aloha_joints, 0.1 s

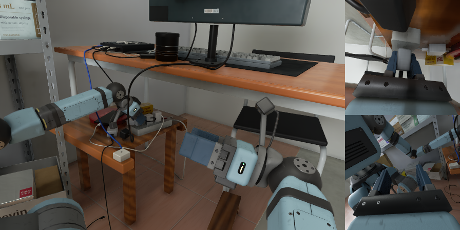R joints 33 8 -47 83 -50 88 -62, 454 66 254, -69 69 20, 63 72 -29, 60. L joints -2 29 20 93 27 -62 1, 540 647 65, 60 19 -78, -30 95 1, 25. Torso joints 9. Camera 257 -249 444, 41 84 -36, 90 -43 4
[-0.026, 0.508, 0.346, 1.625, 0.469, -1.085, 0.025, 0.27, 0.578, 0.141, -0.819, 1.450, -0.866, 1.528, -1.089, 0.64, 0.009]

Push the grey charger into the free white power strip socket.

[-0.026, 0.502, 0.340, 1.602, 0.467, -1.065, 0.019, 0.00, 0.579, 0.140, -0.820, 1.448, -0.867, 1.528, -1.089, 0.64, 0.009]
